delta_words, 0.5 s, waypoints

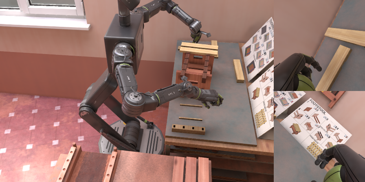R 353 1033 1073, 34 94 4, 93 -34 12, 35, tips 15 22 124, 24 72 125, 7 72 125, -10 40 66, -22 39 59. L 373 1095 1787, -20 97 12, -53 -1 -85, 31, tips 14 -18 124, 21 -83 125, 6 -45 63, -10 -43 56, -21 -41 51. Base. Camera 1972, -3 65 76, 100 4 0

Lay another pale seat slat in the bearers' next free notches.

R right 0 tipaway 0t500500500i500500500r500500500l500500499 L right 7 down 34 away 37 ccw 20t500499500i500500500m500501500r500500499l500501500 B500500500
